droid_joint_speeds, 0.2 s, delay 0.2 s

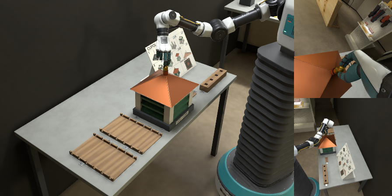R joints 60 20 55 47 -103 -63, 613 -318 334, 0 0 -100, 45 89 0, 19, tips 14 30 125, 24 64 126, 6 64 126, -10 40 66, -21 39 59. Torso joints 458. Base. Camera 1499 983 1222, -41 -70 -58, -86 50 1

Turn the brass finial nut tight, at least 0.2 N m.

[-0.58, -0.14, 1.02, -0.92, 0.42, 1.86, 0.98, 0.000, 0.006, -0.002, 0.000, 0.000, 0.000, -0.002, -0.005, -0.002, 0.000, 0.000, -0.013, 0.003, 0.003, -0.006, 0.000, 0.000, 0.000, 0.00]
